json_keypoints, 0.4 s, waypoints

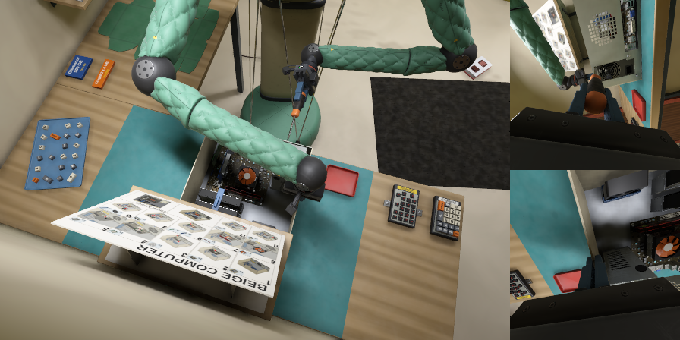R 810 20 162, 0 0 -100, -24 -97 0, 3. L 455 20 159, 97 -24 0, 11 45 -88, 29. Base. Camera 1102 -98 1138, -36 -3 -93, -5 100 -1
{"right": {"points": [810.3, 20.4, 281.8, 813.1, 31.4, 161.8, 807.6, 9.2, 161.8]}, "left": {"points": [338.5, 48.5, 159.8, 457.7, 31.2, 137.9, 452.5, 9.1, 180.9]}, "base": [0.0, 0.0, 0.000]}

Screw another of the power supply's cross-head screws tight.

{"right": {"points": [810.1, 20.5, 281.9, 812.1, 29.8, 161.8, 807.2, 10.4, 161.9]}, "left": {"points": [341.6, 47.2, 160.0, 460.5, 28.2, 158.5, 455.7, 8.8, 161.5]}}
